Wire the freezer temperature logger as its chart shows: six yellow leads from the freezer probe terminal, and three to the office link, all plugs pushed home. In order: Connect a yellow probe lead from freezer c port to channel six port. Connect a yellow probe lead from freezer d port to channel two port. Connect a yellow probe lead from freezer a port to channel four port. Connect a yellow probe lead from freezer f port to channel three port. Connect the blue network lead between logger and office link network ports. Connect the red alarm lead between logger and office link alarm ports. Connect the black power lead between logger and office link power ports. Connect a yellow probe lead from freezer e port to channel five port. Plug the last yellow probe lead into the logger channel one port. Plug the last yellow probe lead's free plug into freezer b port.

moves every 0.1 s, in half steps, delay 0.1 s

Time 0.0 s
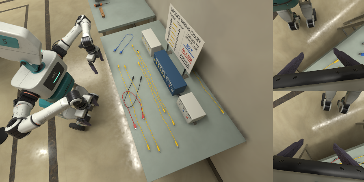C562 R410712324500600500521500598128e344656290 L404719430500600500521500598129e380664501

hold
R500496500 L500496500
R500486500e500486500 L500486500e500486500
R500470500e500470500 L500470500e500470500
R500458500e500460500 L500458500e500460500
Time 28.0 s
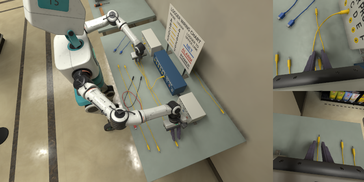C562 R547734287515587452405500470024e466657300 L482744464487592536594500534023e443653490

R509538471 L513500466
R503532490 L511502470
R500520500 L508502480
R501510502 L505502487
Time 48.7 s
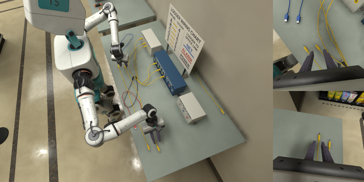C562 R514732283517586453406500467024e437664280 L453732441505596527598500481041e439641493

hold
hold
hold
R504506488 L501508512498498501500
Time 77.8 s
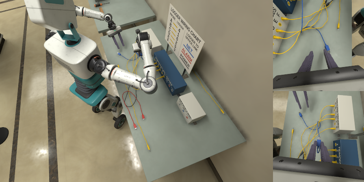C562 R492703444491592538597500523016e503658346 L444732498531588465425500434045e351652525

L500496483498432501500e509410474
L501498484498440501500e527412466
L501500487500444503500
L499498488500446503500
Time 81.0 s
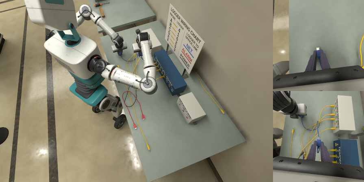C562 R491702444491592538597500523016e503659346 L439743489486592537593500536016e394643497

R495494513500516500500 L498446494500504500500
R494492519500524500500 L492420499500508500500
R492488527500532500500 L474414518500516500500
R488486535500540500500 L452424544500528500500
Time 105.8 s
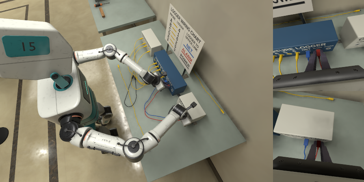C562 R566733322537592513534500406016e485659266 L543732387557580522535501406016e445659412

R529496509 L528500512
R526494509504500492500 L525496512
R516494506504500495500 L516498508
R507496503 L506500505501500494500
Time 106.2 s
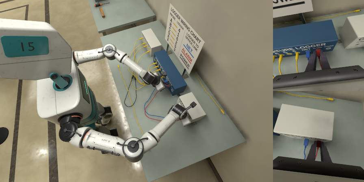C562 R566733322537592513534500406016e485659266 L543732387557580521534501406016e445660412

R506496501 L505500504
hold
R507496503
hold
L505500504
R503498500 L501500502
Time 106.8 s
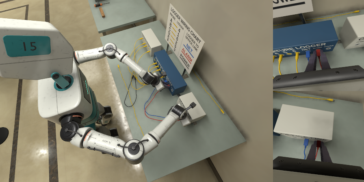C562 R566733322539591514534500406016e484659264 L543732387558579522534500406016e444659414

R497500500500500497513 L498500501500500500513
L497500500500500500500
hold
hold
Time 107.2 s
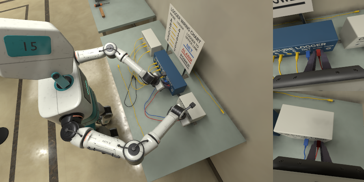C562 R566733322540591514534500406016e484659263 L542732387558579522534500406029e444659414

hold
L500500500
R499496498 L497498500
R495482496 L490486497
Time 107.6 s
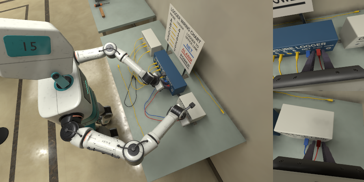C562 R566733322540591514534500406029e484659263 L542732387558578522534500406029e444658414

R485466496 L479470495
R461446501500504503500 L460452502498498501500
R436438506499510506500 L439440514498498504500
R406454520497518507500e485462476 L422446538497496507500
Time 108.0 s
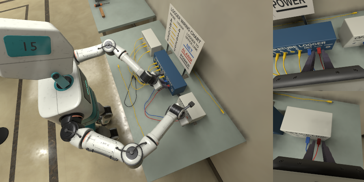C562 R562726321539591514533500405029e482655259 L537726386558579522535500406029e443653419

R386480529497524510500e490466490 L411460561497494510500
R377496533498528511500e496474501 L406470574496492512500
R373504536498528511495e500480510 L403474578496492512495
R373506536499528513500e505482521 L402478577495492513500e432468580
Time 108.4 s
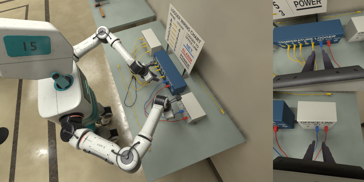C562 R539719327536593506517500401029e480648256 L519716398553582522538500408029e434642436

R373508536499528513500e508484529 L403482578495492513500e425476578
R375512535499528513500e509488537 L403486578496492512500e422482573
R373516536499526513500e511490544 L402490579496492512500e416490569
R376518536499526513500e513494550 L402492579495492513500e410498566
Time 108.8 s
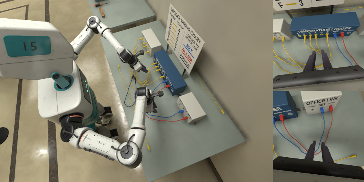C562 R512721335529596499496501400024e481644262 L498712414545586522543500410024e418637453

R376520536502528513500e512496555 L402496579494490512500e403506561
R376524536502528513500 L402502579494490512500e400514556
R378526532503526510500 L401504578495492513500e397520548
R383528532503526510500 L406506574496494512500e398526540
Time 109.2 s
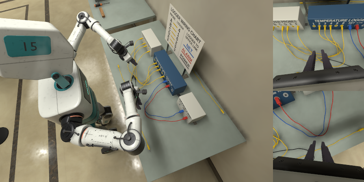C562 R485725343521598495476500403024e484643274 L477710432537591520549499413024e396638467

R392528530503524510500 L414510568495494511500e403530529
R420520522503518508500 L437510552496494508500
R452514515503512505500 L461506532
R477508506 L483502514501498504500
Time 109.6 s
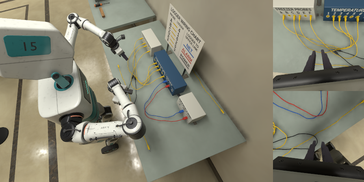C562 R462730349515599494460500408024e485645288 L460712446531593518552499415024e376644474

L495500503
hold
hold
hold
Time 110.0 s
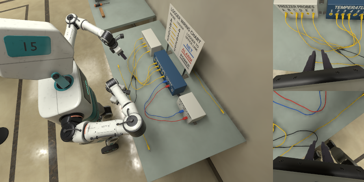C562 R459731350513599494458500409024e485646290 L457712448529594519553501415024e374645474

hold
hold
R501498502
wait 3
R507512500
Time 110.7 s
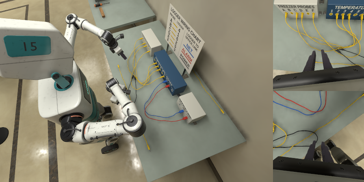C562 R460731350513599494458500409024e485645289 L457712448529594519553501415024e374645474

R516526501500502500500
R520544501
R519552499500502500500
R512546499500502500500
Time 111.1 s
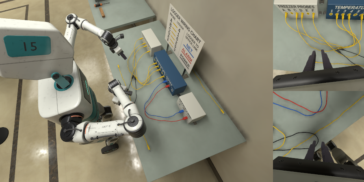C562 R462736350513599494457500410024e486649289 L457712448529594519553501415024e374645474

R504534499
R500520500
R501508502
hold
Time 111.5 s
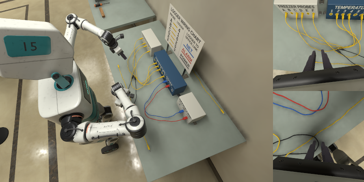C562 R464744350513599494456500410024e487654290 L457712448529594519553501415024e374645474

hold
R500500500500500500476
hold
hold
hold
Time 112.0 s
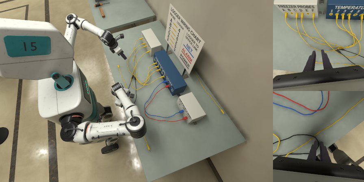C562 R464744350513599494456500410004e487654290 L457712448529594519553501415024e374645474

hold
hold
R499500498
R500490493498500501500
R500478483497500502500
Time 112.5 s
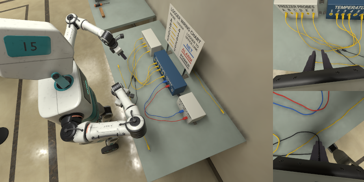C562 R464744350513599494456500410003e487654290 L457712448529594519553501415024e374645474

R502462472495500503500
R501450463492502503500
R503442456491502504500
R507438451491504504500
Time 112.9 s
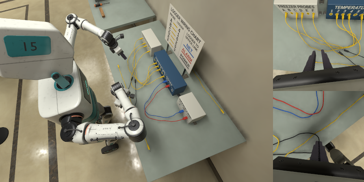C562 R464737344511599491456497410003e486649284 L457712448529594519553501415024e374645474

R511436446491506504500e487462448
R513434442491508504500e484462443
R514432441491508504500e482468439
R517430441492508503500e477472440
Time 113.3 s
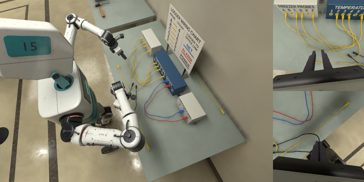C562 R466723333507599485452490413003e483642273 L457712448529594519553501415024e374645474

R518426443494510502500
R518422446497512502500
R519420450498514501500
R522416455499516498500
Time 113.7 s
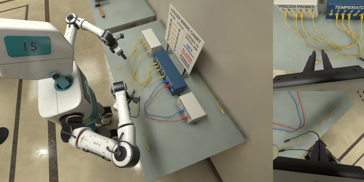C562 R470706320504598481446486417003e478636259 L457712448529594519553501415024e374645474

R526412464500516497500
R529412475504516495500e468466469
R534414489507518493500e463452479
R536416502509518491500e464446491
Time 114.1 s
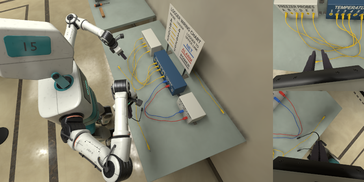C562 R475687312503598483436489424003e471631249 L458712448529594519553501415024e374645474

R540422516509516489500e476454507
R542428529511516487500e481456518
R541432534511516487500e480456524
R539436534511514487500e484462526
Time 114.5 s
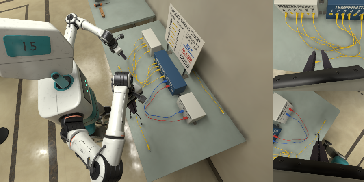C562 R484670315509599489426499432003e465620250 L457712448529594519553501415024e374645474

R528454526507510490500
R519472516505506494500
R510486507
hold
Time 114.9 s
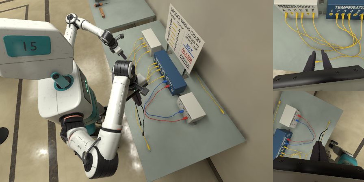C562 R490659321515599494421508439003e463615255 L457712448529594519553501415024e374645474

R500500500499500498500
hold
hold
hold
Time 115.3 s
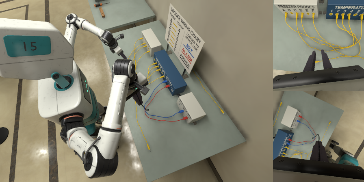C562 R490659321516599494421509439003e463614255 L457712448529594519553501415024e374645474

hold
hold
hold
hold
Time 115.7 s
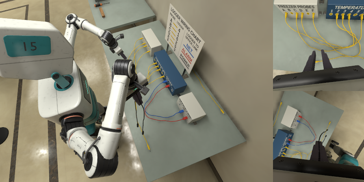C562 R490659321516599494421509439003e463614255 L457712448529594519553501415024e374645474

hold
hold
hold
hold
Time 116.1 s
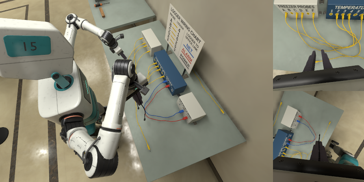C562 R490659321516599494421509439003e463614255 L457712448529594519553501415024e374645474

hold
hold
hold
hold
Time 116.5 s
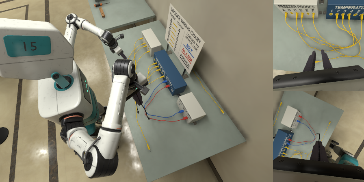C562 R490659321516599494421509439003e463614255 L457712448529594519553501415024e374645474

hold
hold
hold
hold
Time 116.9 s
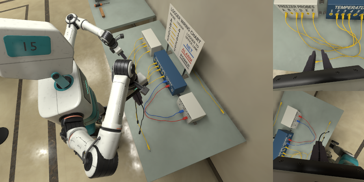C562 R490659321516599494421509439003e463614255 L457712448529594519553501415024e374645474

hold
hold
hold
hold
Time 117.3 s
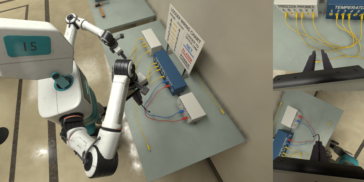C562 R490659321516599494421509439003e463614255 L457712448529594519553501415024e374645474

hold
hold
hold
hold
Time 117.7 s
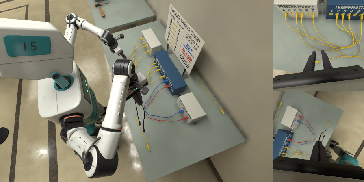C562 R490659321516599494421509439003e463614255 L457712448529594519553501415024e374645474

hold
hold
hold
hold
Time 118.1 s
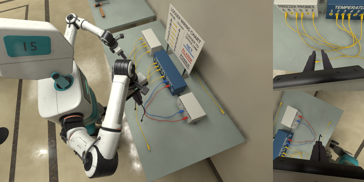C562 R490659321516599494421509439003e463614255 L457712448529594519553501415024e374645474

hold
hold
hold
hold
